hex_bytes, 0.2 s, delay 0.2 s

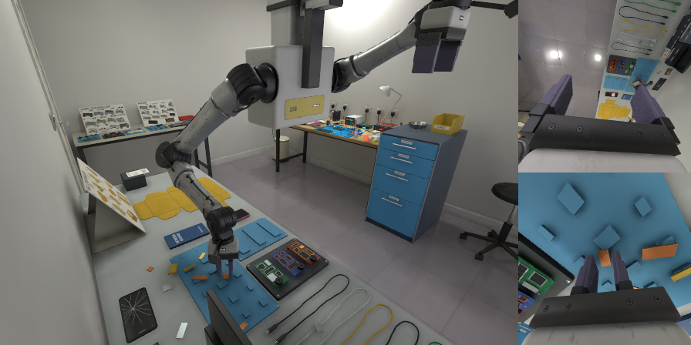R -125 615 611, 2 97 -22, -100 0 -9, 25. L 379 14 583, 0 100 0, -80 0 -59, 94. Base. Camera 1449, -1 40 91, 100 2 0

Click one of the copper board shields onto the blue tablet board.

8047FD811800800800BAC800800800800800800000800800800
